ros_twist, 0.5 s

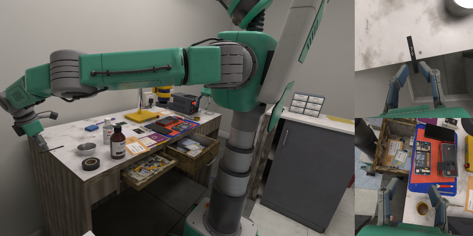R 365 -289 131, 3 52 -85, 100 -6 0, 69. L 628 523 27, 10 -28 -96, -99 0 -10, 26. Base. Camera -169 743 419, 54 -78 -32, -80 -59 10

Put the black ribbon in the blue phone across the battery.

right_twist: {linear: {x: 0.000, y: 0.000, z: 0.000}, angular: {x: 0.00, y: 0.00, z: 0.00}}
right_gripper: {position: 0.069}
left_twist: {linear: {x: 0.000, y: -0.001, z: -0.034}, angular: {x: 0.01, y: 0.00, z: 0.01}}
left_gripper: {position: 0.022}
cmd_vel: {linear: {x: 0.000, y: 0.000}, angular: {z: 0.000}}
